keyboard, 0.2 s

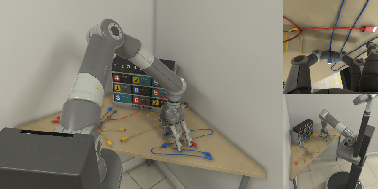R 131 924 949, -4 100 -4, 57 -1 -82, 0, tips 0 -13 157, 30 110 168, 0 8 159, -30 107 170. Base. Camera 955, 0 59 81, 100 1 0

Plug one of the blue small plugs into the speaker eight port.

> r4
